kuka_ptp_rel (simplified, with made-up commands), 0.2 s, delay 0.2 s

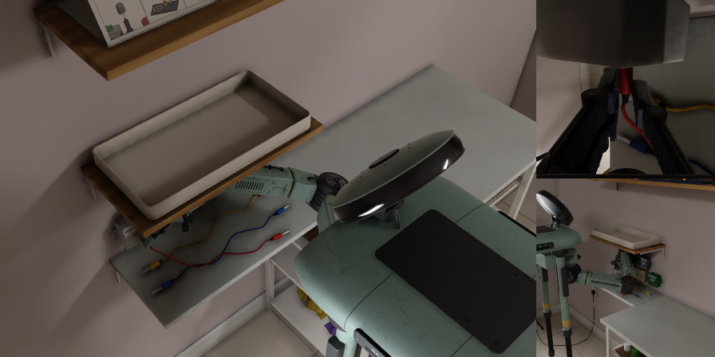R joints 45 76 -73 111 88 -71 66, 738 206 82, 22 61 -76, 3 -79 -62, 13. Torso joints 605. Base. Camera -289 664 1412, 53 -45 -71, -65 -76 0

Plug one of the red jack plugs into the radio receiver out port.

PTP_REL {A1 -0.19, A2 -0.01, A3 0.08, A4 -0.63, A5 0.13, A6 -0.03, A7 -0.46}
GRIP(0.0)
